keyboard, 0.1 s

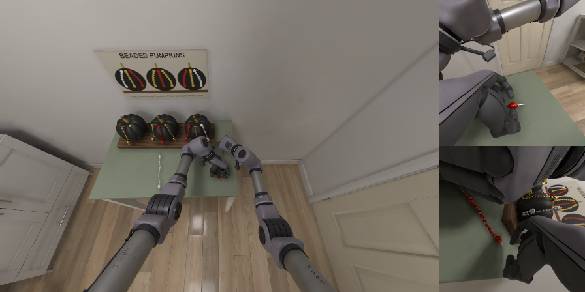R 45 744 448, 13 73 67, -93 -15 33, 11, tips 16 29 109, 22 65 109, 5 43 74, -11 40 66, -27 38 59. L 0 770 249, -7 88 -47, -99 -11 -6, 11, tips 15 -28 108, 23 -65 110, 5 -44 74, -11 -40 66, -27 -38 60. Base. Head 0 60. Camera 1592, 0 87 50, 100 0 0

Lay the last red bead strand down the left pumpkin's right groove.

L> f3
